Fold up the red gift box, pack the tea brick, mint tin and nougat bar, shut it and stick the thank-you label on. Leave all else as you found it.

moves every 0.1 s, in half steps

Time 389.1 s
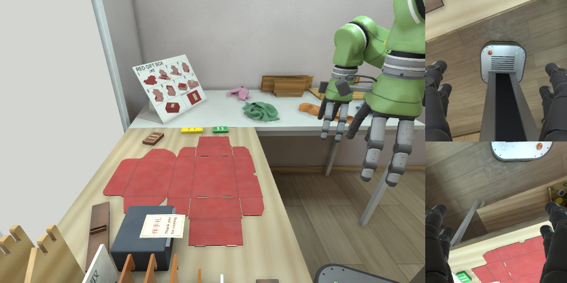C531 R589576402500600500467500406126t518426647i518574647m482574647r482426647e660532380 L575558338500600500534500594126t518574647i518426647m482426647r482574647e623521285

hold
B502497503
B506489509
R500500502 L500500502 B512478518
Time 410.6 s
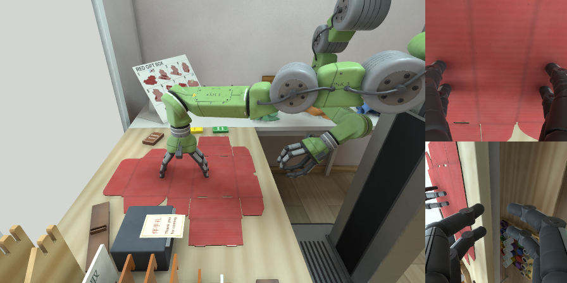C531 R562617404423564500564577501029t518477646i518523646m482523646r482477646e611564479 L474616396500600500400500500126t519574647i518425646m482425646r482574647e544535369

Li500503501
Lm500503501
L509510497
L517510497500498498500
L530510493
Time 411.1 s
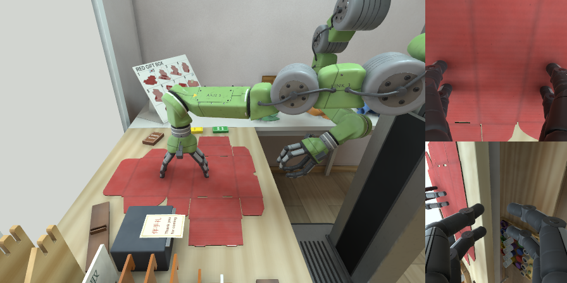C531 R562617404423564500564577501029t518477646i518523646m482523646r482477646e611564479 L475615396500600501400500499126t518575646i518427647m482427647r482575646e545536369

L546510492
L559510490t500498501r500498501
R504498499 L565510487t500497501m500499500
L565510487i500499500r500497501
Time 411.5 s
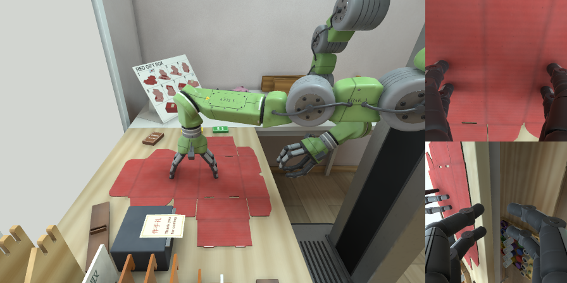C531 R562617404423564500564577501029t518477646i518523646m482523646r482477646e611564479 L484615395500600501400500499126t518575646i518428647m482428647r482576646e555543366

L563508487t500497501m500498499
L557504489i500498500m500498499r500497501
L544496491m500497499
L526486490r500498501
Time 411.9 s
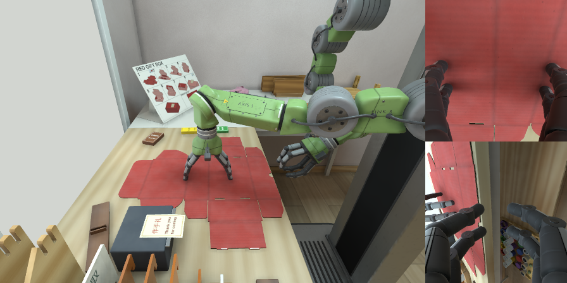C531 R562617404423564500564577501029t518477646i518523646m482523646r482477646e611564479 L494615393500600501400500499126t518574646i518427647m482427647r482574646e566547363

L504478489
L479478478t500501500r500501500
L458486462m500501500
L441492451
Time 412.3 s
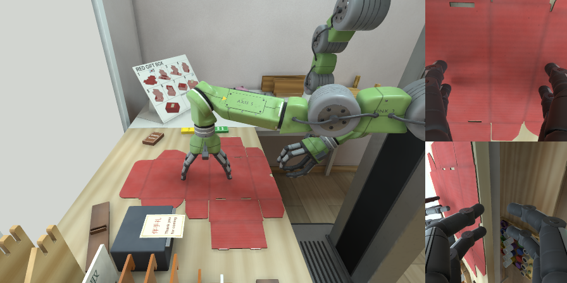C531 R562617404423564500564577501029t518477646i518523646m482523646r482477646e611564479 L493612389501600501400501499126t518573647i518426647m482425646r482573647e563545361

L431498443
L429500441
L431500441
L444500450
